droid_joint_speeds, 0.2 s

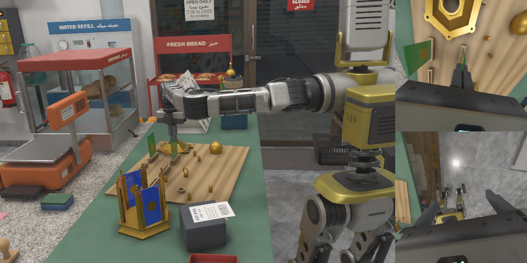R joints 154 37 -126 89 -43 101 -139, 388 -217 416, 0 0 -100, 0 -100 0, 110. L joints 60 86 -60 79 -92 90 -36, 371 575 115, 0 0 -100, -47 -88 0, 2. Torso joints 462. Base. Camera -899 686 603, 93 -16 -34, -18 -98 -5

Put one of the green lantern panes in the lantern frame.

[0.00, 0.00, 0.00, 0.00, 0.00, 0.00, 0.00, 0.00, 0.14, 0.02, 0.13, 0.02, -0.04, 0.26, 0.00, 1.00, 0.000, 0.000, 0.000, 0.00]
